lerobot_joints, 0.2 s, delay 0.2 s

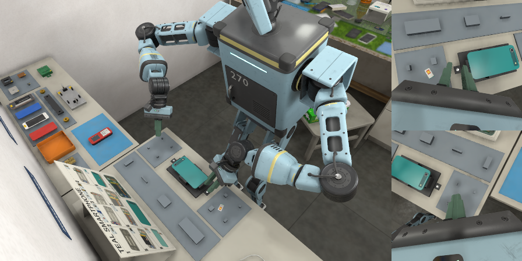R joints 87 60 -92 125 -122 55 34, 437 -196 952, 40 31 -86, 62 -78 0, 0. L joints 85 45 -99 124 -146 64 69, 441 127 915, 52 -23 -82, -40 -92 0, 23. Torso joints 495. Base. Camera 810 514 1845, -42 -51 -75, -74 67 -4
{"right_j1.pos": 87.2, "right_j2.pos": 60.4, "right_j3.pos": -92.2, "right_j4.pos": 125.3, "right_j5.pos": -122.5, "right_j6.pos": 55.5, "right_j7.pos": 34.3, "right_grip.pos": 0, "left_j1.pos": 84.7, "left_j2.pos": 45.3, "left_j3.pos": -99.0, "left_j4.pos": 124.3, "left_j5.pos": -146.0, "left_j6.pos": 63.9, "left_j7.pos": 68.9, "left_grip.pos": 21, "t1.pos": 495.3, "forward.pos": 0.0, "left.pos": 0.0, "turn_left.pos": 0.0}

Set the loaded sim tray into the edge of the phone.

{"right_j1.pos": 87.1, "right_j2.pos": 60.3, "right_j3.pos": -92.3, "right_j4.pos": 125.2, "right_j5.pos": -122.5, "right_j6.pos": 55.5, "right_j7.pos": 34.2, "right_grip.pos": 0, "left_j1.pos": 82.0, "left_j2.pos": 45.9, "left_j3.pos": -97.6, "left_j4.pos": 126.5, "left_j5.pos": -151.9, "left_j6.pos": 75.0, "left_j7.pos": 84.6, "left_grip.pos": 21, "t1.pos": 495.4, "forward.pos": -0.1, "left.pos": 0.0, "turn_left.pos": 0.0}
